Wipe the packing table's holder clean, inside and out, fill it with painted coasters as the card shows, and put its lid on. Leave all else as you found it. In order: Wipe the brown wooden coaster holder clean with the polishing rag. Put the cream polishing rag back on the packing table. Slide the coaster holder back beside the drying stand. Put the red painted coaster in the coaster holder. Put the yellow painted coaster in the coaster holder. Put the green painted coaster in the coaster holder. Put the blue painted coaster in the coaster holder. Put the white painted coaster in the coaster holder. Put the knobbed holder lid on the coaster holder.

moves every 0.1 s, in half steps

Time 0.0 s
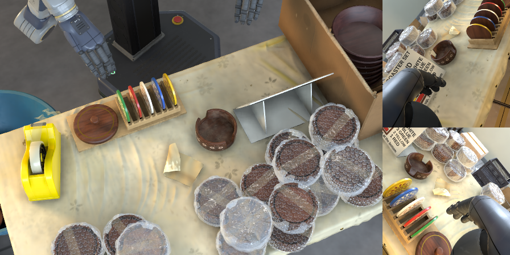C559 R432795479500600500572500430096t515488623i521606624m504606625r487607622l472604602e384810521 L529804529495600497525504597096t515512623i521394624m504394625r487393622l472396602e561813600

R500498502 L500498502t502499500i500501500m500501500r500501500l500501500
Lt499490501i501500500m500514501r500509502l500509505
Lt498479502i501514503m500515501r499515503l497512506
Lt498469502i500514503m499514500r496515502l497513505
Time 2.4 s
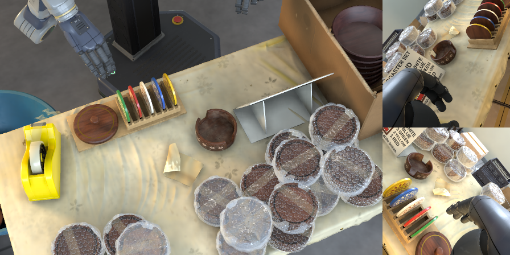C559 R432795479500600500572500430096t515488623i521606624m504606625r487604622l472604602e384810521 L528804529495600497525504597025t515471624i521428626m504435625r492476588l481469594e561813600

Ri502500500m502500500r501445484l504460505 Lr500501494l503501496
Ri502500500r502442458l507438483 Lr500500495
Rr502464448l506450456 Lr500500495l503501496
Rr501489468l503478457 Lr500500495l503501496
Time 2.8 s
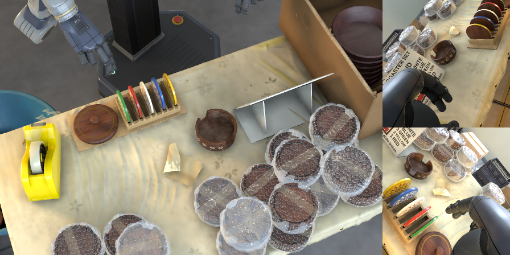C559 R432795479500600500572500430096t515488623i523605624m506606625r489540575l479538575e384810521 L528804529495600497525504597025t515471624i521428626m504435625r492476581l482471590e561813600

Rl500499478 Lr500499496l503501496
Rr501500498l500501494 Lr500499496l503501496
Rr501500498l501500498 Lr499499496l503500496 B500500498
Rr500500498l501500498 Lr499499496l503500496 B499499489
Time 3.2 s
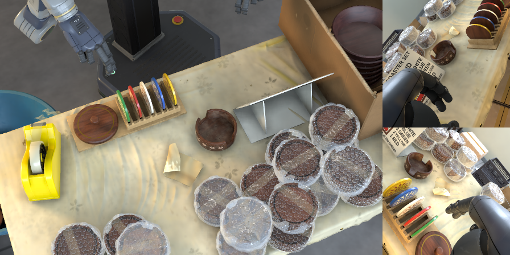C559 R431795479500600500571500430096t515488623i523606624m506606625r490540569l479538562e384810521 L528804529495600497526504597025t515471624i521428626m504435625r492475575l482473585e561813600

Rr500500498l500500498 Lr499498496l503500496 B498498473
Rr500500498 Lr500498497l502500496 B498496456
Rr500500498l500500499 Lr500498497l502500496 B497495443
Lr500498497l502500496 B496494437
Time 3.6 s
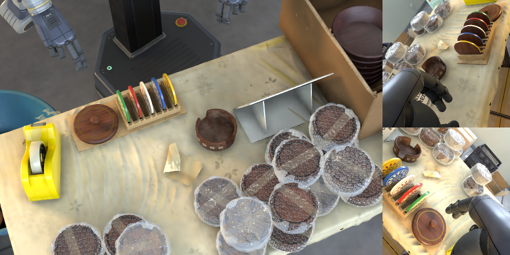C559 R411795484500600500561500421096t515488623i523606624m506606625r490540567l479539560e372810530 L514804519495600498539504592025t515471624i521428626m504435625r492473570l482473580e557813587

Rr500501499 Lr499498497l502500496 B496495436
L502498504r499498497l502500496 B497495441
R504498504 Lr499498497l502500496 B497496452
Lr500498497l502499496 B498497468
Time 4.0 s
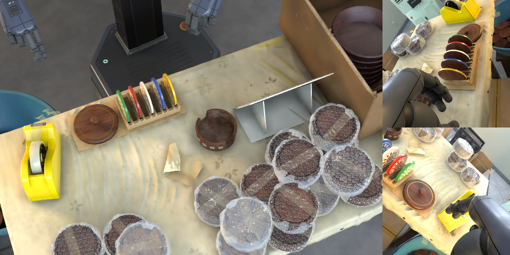C559 R388795493500600500547500412096t515488623i523606624m506606625r490540566l479539560e357810546 L496804511495600499553504584025t515471624i521428626m504435625r491470566l482473576e549813570

Lr500497497l502499496 B499499486
Ll502499496
Lr499497498l502499496
Lr499497498l501499496
